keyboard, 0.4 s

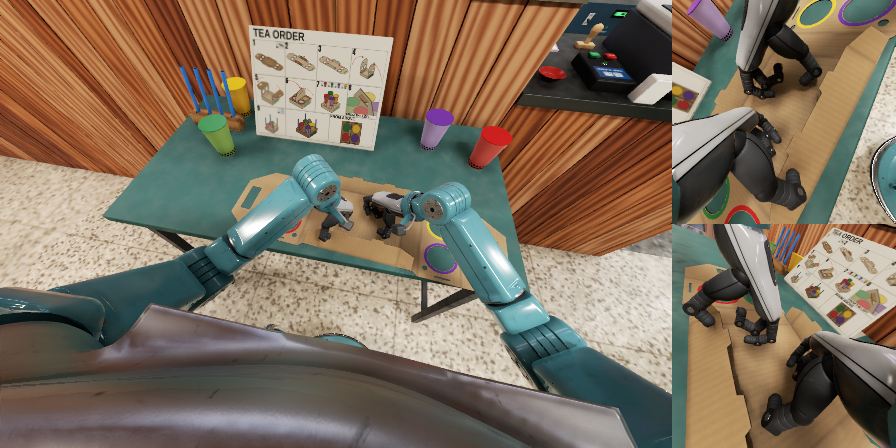R 99 526 312, -23 97 -12, -43 1 90, 31, tips 17 14 107, 16 77 107, 6 44 74. L -5 523 283, -22 93 -29, -56 -36 -74, 29, tips 17 -16 107, 16 -76 107, 6 -43 74. Base. Camera 532, 0 86 51, 100 0 0

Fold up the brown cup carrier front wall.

R> d22 r50 w7 x2 thumb -1 2 -1 L> s1 x3
